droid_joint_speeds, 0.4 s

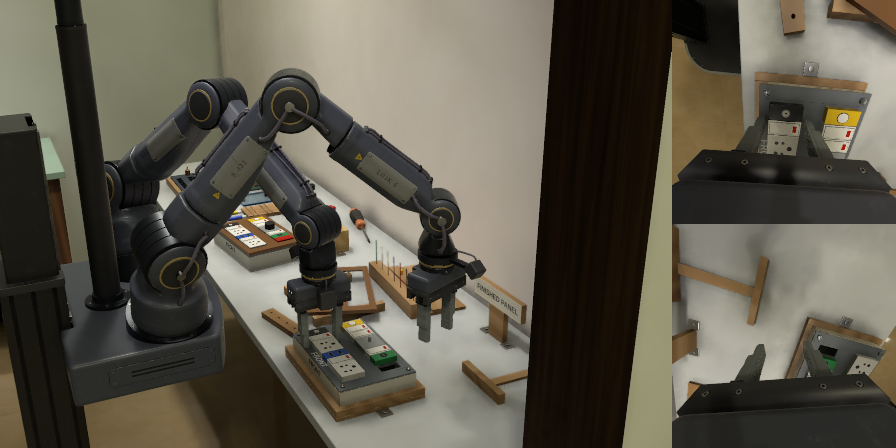R joints -3 38 -34 88 2 51 44, 489 -383 871, 0 0 -100, -93 -36 0, 54. L joints -61 70 -5 76 -8 52 155, 323 -241 824, 0 1 -100, 100 1 0, 54. Torso joints 485. Base. Camera -180 -1501 1576, 37 86 -36, 92 -40 -2

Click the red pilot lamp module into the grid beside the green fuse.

[-0.07, -0.10, -0.03, -0.03, -0.04, 0.14, 0.03, 0.51, 0.01, -0.15, 0.05, -0.02, -0.04, 0.18, 0.02, 0.51, -0.001, 0.000, 0.000, 0.000]
